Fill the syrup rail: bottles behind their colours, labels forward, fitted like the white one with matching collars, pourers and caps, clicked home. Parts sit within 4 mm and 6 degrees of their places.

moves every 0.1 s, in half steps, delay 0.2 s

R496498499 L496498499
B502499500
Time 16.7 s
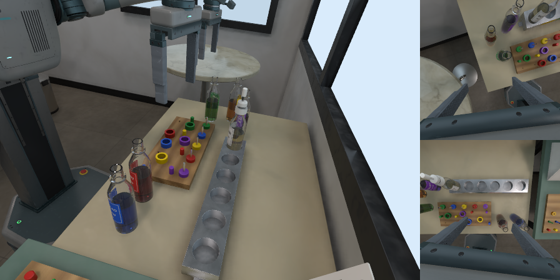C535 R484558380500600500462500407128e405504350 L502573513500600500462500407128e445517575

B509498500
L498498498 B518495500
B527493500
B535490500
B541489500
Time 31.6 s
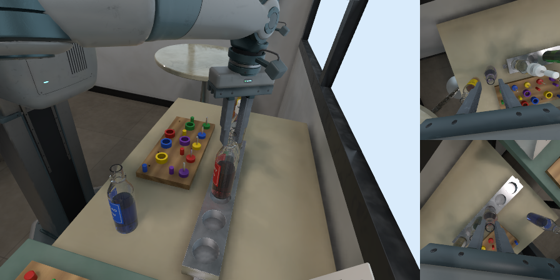C535 R519580364500600500406500465026e453507309 L542583462500600500466500406050e496516534

R496496499
hold
hold
hold
hold
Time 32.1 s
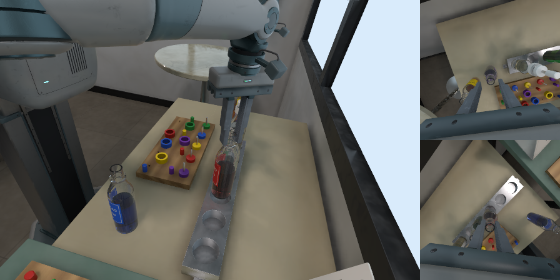C535 R519581364500600500407500464026e453507309 L542584462500600500466500406050e496517534

R494494497 L496496497
hold
hold
hold
hold
R496506497 L496518497
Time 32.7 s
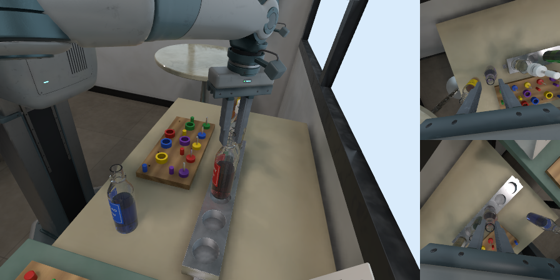C535 R518580364500600500407500464026e453507309 L542584462500600500466500406050e496517534

R497518495 L497538495
R497538493 L497552495
R497550495 L499552496
R496552497 L498540498
R496544499 L498522498500500500460
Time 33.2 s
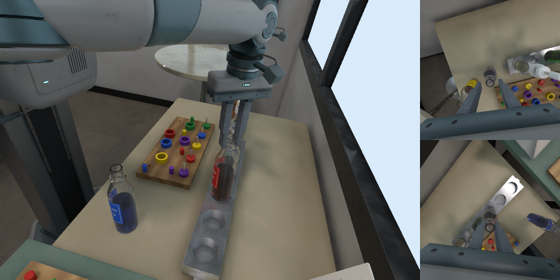C535 R518583363500600500407500464026e453508308 L542588462500600500466500406050e497518534

R496528499 L496508499500500500460
R496516499500500500524 L496498499500500500464
hold
hold
R496498499
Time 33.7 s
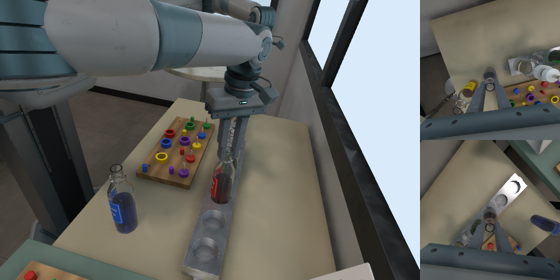C535 R518592363500600500407500464026e454513307 L542593461499600500466500406026e497521534

hold
hold
hold
hold
R496476497500498500500 L496474497
R494448497500496500500 L496446497500502500500
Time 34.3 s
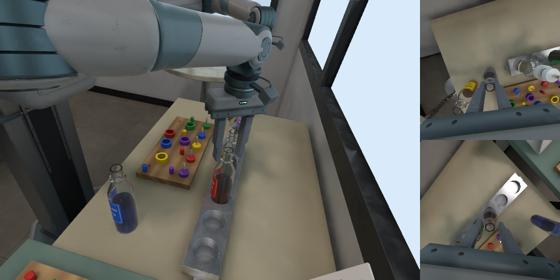C535 R518592363500600500407500464050e454513308 L542593461500600500466500406026e497521534

R482406487500486500500e483450495 L489400494498504498500e495458493
R459378474500476500500e465436478 L473370490498508498500
R426376452500466500500e441436449 L435368474498514498500
R395392434500458500500e419446423 L399392456500520500500
R371426416500452500500 L373430430500522500500
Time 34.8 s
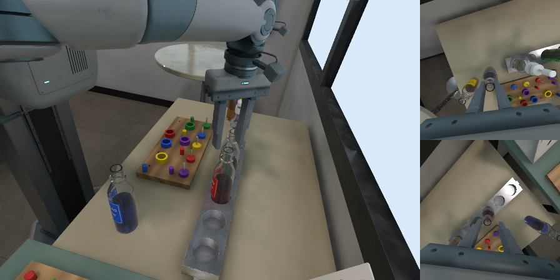C535 R516578361500600500410500457050e451507306 L541580461499600500464500407026e496516534

R359452406500448502500 L366462409500526500500
R351476401500446502500 L380482381500526500500
R348488398500444502500e373516390 L400492357500528500500e549462388
R346496398500444502500e364522394 L423496339500530500500e556460359
R346496398500444502500e357526403 L437496327500532500500e555460338
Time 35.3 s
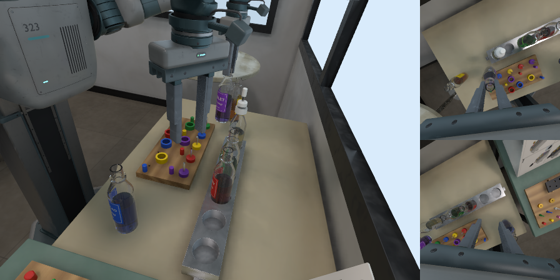C535 R494566346501600500426501433050e432500287 L520569447500600500451500413026e497508529

R344498397500446502500e350534410 L446496324500532500500e548466327
R343498399500448502500e342540419 L450494323500532500500e541474320
R345498400499452504500e339544429 L452494323500532500500e531480319
R353498405499456504500e341546444 L452494323498532500500e520486317
R375498420499466504500e363542459 L452494323498532500500e509492317
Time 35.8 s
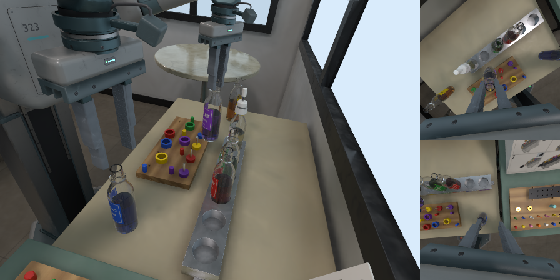C535 R463565324501600500458501409050e404505267 L508569411500600501433500426026e507500500

R402500441500476502500e391536473 L452496325498532500500e499498320
R439500464500486502500 L454496325498532500500e487502318
R468500483 L458496326498532500500e475506318
L462494324498532500500e464510321
L472494324498530500500e454518321
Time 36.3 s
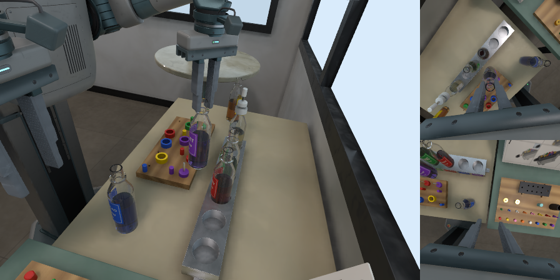C535 R442565310501600500476500403050e377512258 L499568376499600501418500442026e510498464

L494494325498528498500e445526326
L520494331498528498500e437534331
L541502348498524498500e434542346
L556508369498522500500e430546360
L559522392498518500500e432554374
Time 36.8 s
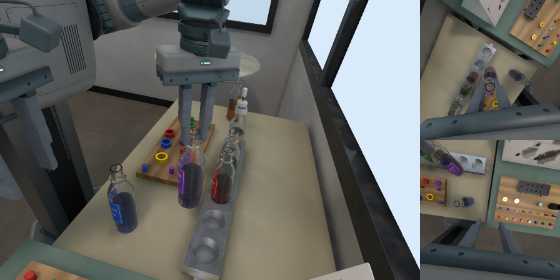C535 R441565309500600500477500403050e376513258 L498568342499600501409500460026e502501430

L553542419498514498500e443558398
L539556445498512498500e458558427
L524554473e476546456
L514540490
L506524501
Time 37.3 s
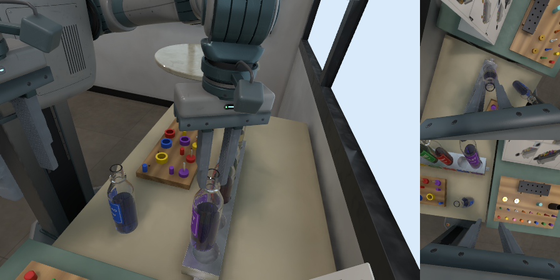C535 R442565309500600500477500403050e376513258 L507575322499600500405499470026e491511407

L501512504
hold
hold
L499496504
hold
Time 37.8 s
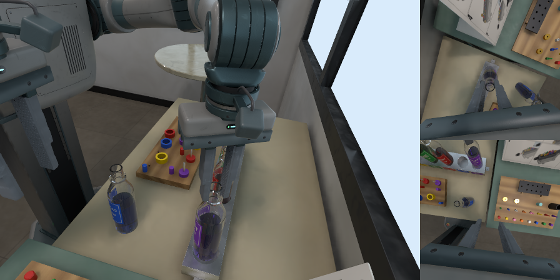C535 R442565310500600500477500403050e376513258 L508580321499600500404500471026e490515405

hold
hold
hold
hold
R499496506 L499494508
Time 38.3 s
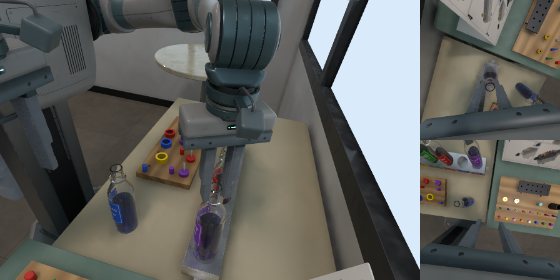C535 R442565310500600500477500403050e376513258 L509580321499600500404500471026e490515405

L499494510
hold
R499498506
hold
hold
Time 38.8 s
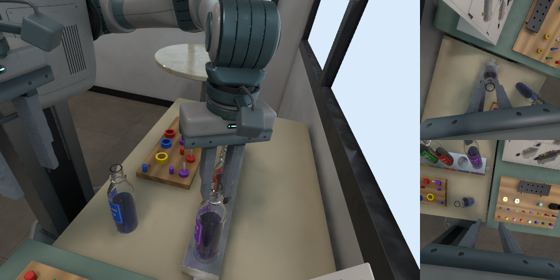C535 R442565310500600500477500403050e377513258 L509580322499600500404500471026e491515406

hold
R507490519500502500500 L497506506
R516486541500504500500 L499518508
R535500578500510500500 L499536508
R550522611500514500500e613470529 L501548506
R563548635500518500500e641472542 L499552504
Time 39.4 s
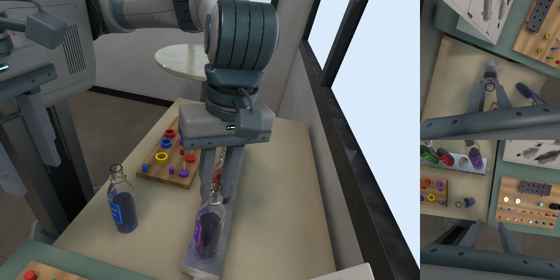C535 R443565312500600500476500403050e379512259 L508582322500600500404500471026e491516406

R564564639500520500500e652482551 L497546504
R554574623500518500500e638500549 L495528503
R540576597502514498500e609518541 L495514503500500500524
R523564562502510498500e567524522
R511550534 L497500504
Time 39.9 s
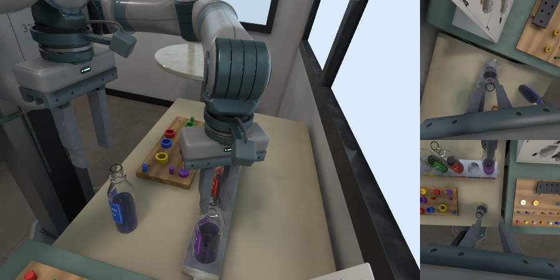C535 R454573334499600499465499406050e404506267 L509591323499600500404499471026e493521407

R504532515 L498498502
R501520506 L499492504
L497472504
L499450508
L498428524498504500500
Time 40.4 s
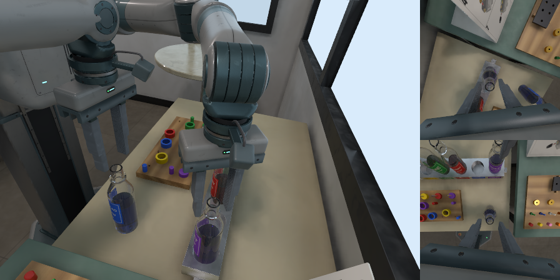C535 R457583342500600500461500408050e413510270 L509592322499600500404500471050e492521406

R497498504 L497418548498508500500e522444542
L496428590500514500500
L496448631500518500500
L496470661500522500500
L496484675500526500500e574474663
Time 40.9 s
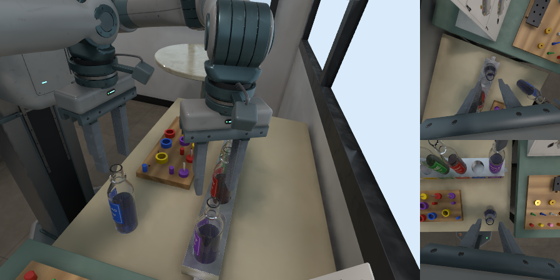C535 R457583342500600500461500408050e413510270 L508580328500600500403500474050e496513413

L493492679502528502500
L493494679502530502500
L491496679502530502500
L493498679502532502500e531500667
L493498679502532502500
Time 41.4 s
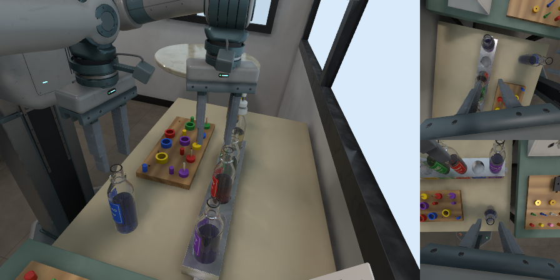C535 R457583342500600500461500408050e413510270 L508576360501600499400501491050e509507445

L495498681502532502500
L499498680502534500500
L505498679502534500500
L518498677502534500500e482524671
L530498674502534500500e473528668
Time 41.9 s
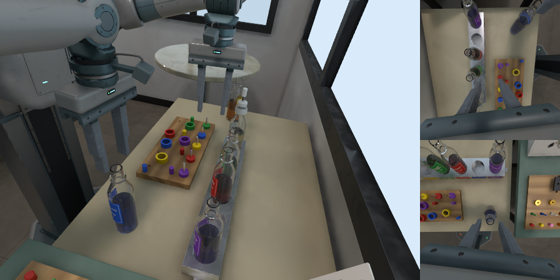C535 R457583342500600500461500408050e413511270 L506576394500600499401500512050e513508479

L545498671502534500500e461526662
L553498668502534500500
L558498665502532500500
L560498663502532500500
L560498663502532500500
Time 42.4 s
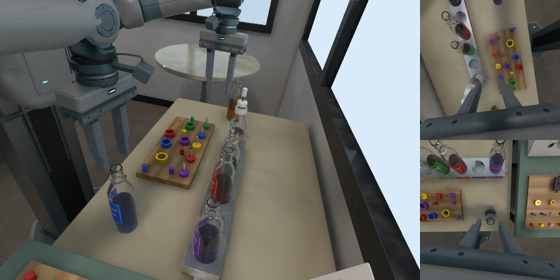C535 R457583342500600500461500408050e413511270 L513575427500600499406501535050e507513512

L562498663502530500500e434532617
L562498663502530500500e431528607
L562498663502528500500
L560500663502526498500
L559506657502524498500
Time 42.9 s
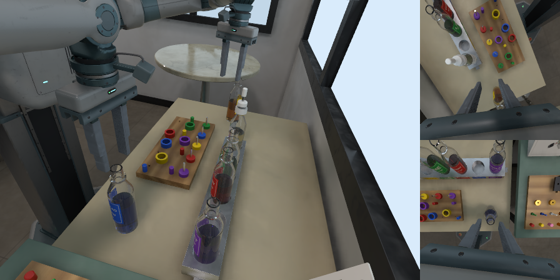C535 R457583342500600500461500408050e413511270 L525575459500600499416500554050e494520538

L550520635502520498500
L539532605502516498500
L523538564
L511536532502506498500
L502526510
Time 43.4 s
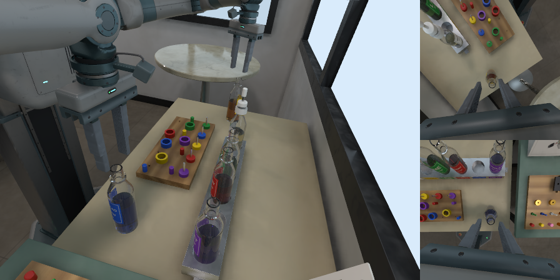C535 R457583343500600500461500408050e413511270 L535578487499600500425500566050e482526552

L500516502
L498508500
hold
hold
hold
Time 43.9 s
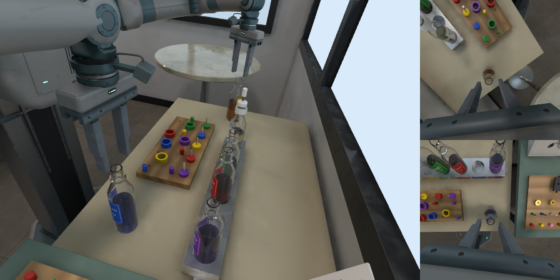C535 R457583342500600500461500408050e413511270 L537583491500600501427500568050e480528554

hold
hold
R496500497 L496496497
R497500495 L497496493
hold
R497500495
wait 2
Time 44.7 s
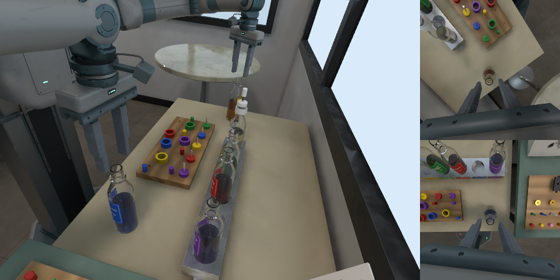C535 R457583342500600500461500408050e413511270 L537583491500600501427500568050e481528554

hold
R498520498
R501540496
R501554496
R498554498
R498540498
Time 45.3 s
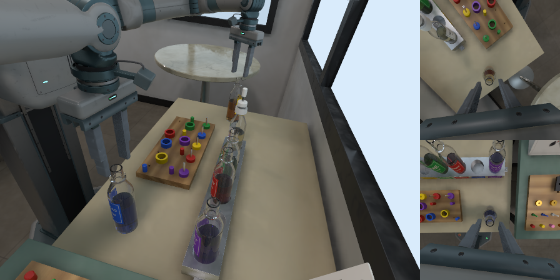C535 R457587342500600500461500408050e413512269 L537583491500600501427500568050e481528553

R498524500500500500460 L496498499
R498508500500500500460
R498500500500500500460
R498498498500500500490
R496498497500500500490
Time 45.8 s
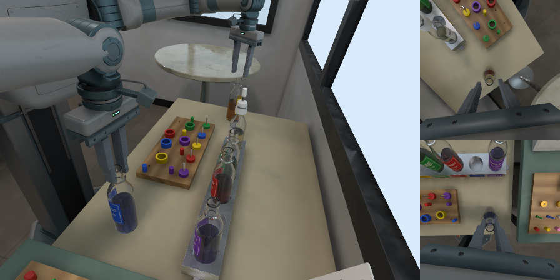C535 R457593342500600500461500408025e414517269 L537584491500600501427500568050e481528553

R496498497500500500490
Re502494502
hold
hold
hold
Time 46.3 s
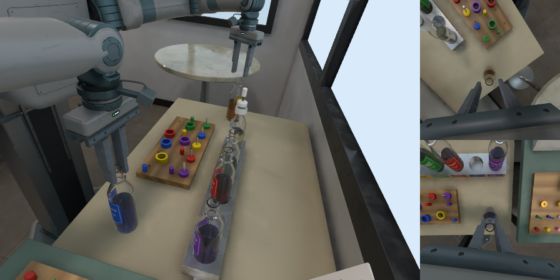C535 R457593342500600500461500408025e414517269 L537584491500600501427500568050e481528554

hold
R498478500
R498454500
R504416501500504498500
R516392500500512498500e492438513
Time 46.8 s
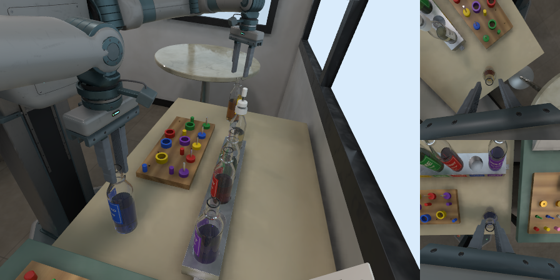C535 R457592341499600500461500408025e414516269 L537584491500600501427500568050e481528554

R549386499498524498500
R589400501498538498500
R623428500500550498500
R647454502500558498500e578474558
R658478502500564498500e587486564
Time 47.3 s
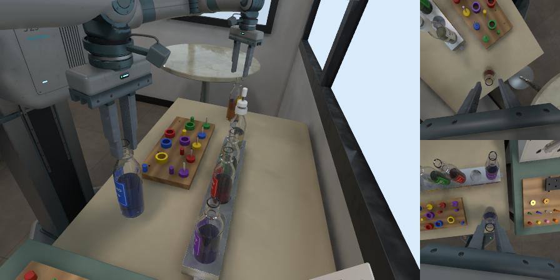C535 R466574342499600500449499414025e415506272 L537583491500600501427500568050e481528554

R662494500498566498500e592492571
R662508500498564498500e596504575
R656518499498560498500e594514577
R634528500498548498500e583522569
R603538499498536498500e567530555
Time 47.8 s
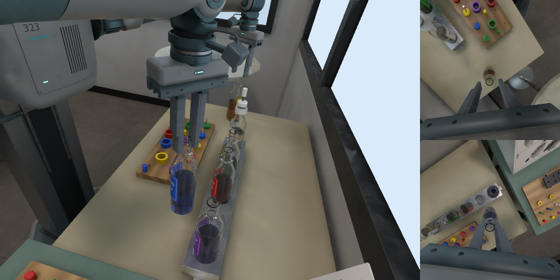C535 R497571343499600500418499442025e431503285 L537584491500600501427500568050e481528554

R563540499500522498500e545528535
R531536499
R509526497500504498500
R500516498
hold
